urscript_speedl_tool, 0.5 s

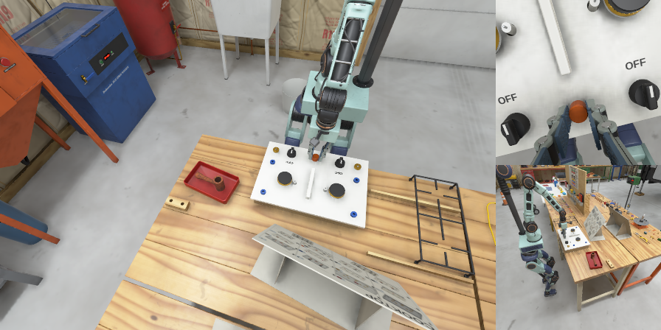R 218 771 561, 0 100 1, -95 0 31, 25. Base. Camera 1717, -5 82 56, 100 6 0

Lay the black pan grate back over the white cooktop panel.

speedl(in_tool([0.000, 0.000, -0.016, 0.00, 0.00, 0.00]), a=5)
rq_move(177)
set_base([0.000, 0.000, 0.000])
